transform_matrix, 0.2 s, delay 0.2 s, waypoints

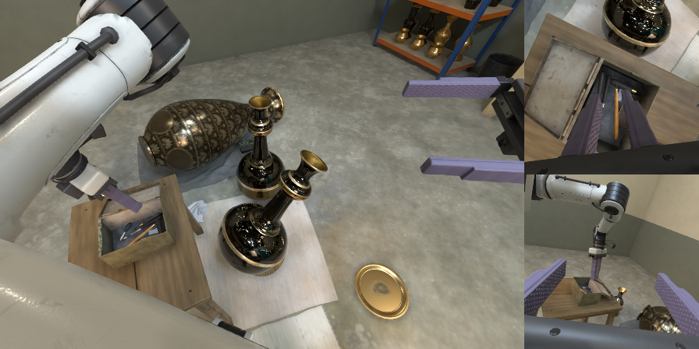R 465 -92 906, -21 97 -7, 96 22 18, 128. L 334 452 605, 21 -15 -97, -20 -97 10, 29. Head 20 50. Camera 142 27 1107, 60 22 -76, 34 -94 0
right matrix: -0.192 0.958 -0.214 0.465 0.027 0.223 0.974 -0.092 0.981 0.181 -0.069 0.906; gripper: 0.128
left matrix: 0.956 -0.205 0.208 0.334 -0.176 -0.973 -0.147 0.452 0.233 0.104 -0.967 0.605; gripper: 0.029
head: 0.352 0.871

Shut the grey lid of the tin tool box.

right matrix: -0.192 0.958 -0.214 0.465 0.028 0.223 0.974 -0.092 0.981 0.181 -0.070 0.906
left matrix: 0.941 -0.016 0.339 0.330 0.081 -0.959 -0.272 0.493 0.329 0.283 -0.901 0.605; gripper: 0.048
